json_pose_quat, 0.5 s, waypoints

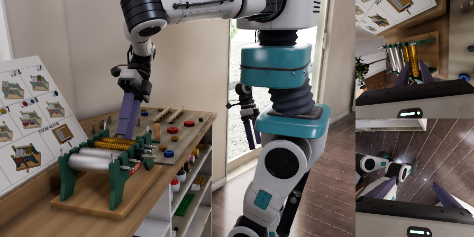R 165 -278 615, -30 14 -94, 4 -99 -16, 128. L 351 426 869, -11 59 -80, 14 -79 -60, 33. Base. Camera -188 1108 1175, 46 -84 -30, -88 -47 -2
{"right": {"position": [0.165, -0.278, 0.615], "rotation": [0.079, -0.985, -0.034, 0.150], "gripper": 0.128}, "left": {"position": [0.351, 0.426, 0.869], "rotation": [0.315, -0.945, -0.084, 0.029], "gripper": 0.033}, "base": [0.000, 0.000, 0.000]}

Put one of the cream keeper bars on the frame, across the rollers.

{"left": {"position": [0.345, 0.372, 0.885], "rotation": [0.210, -0.976, 0.054, 0.031]}}
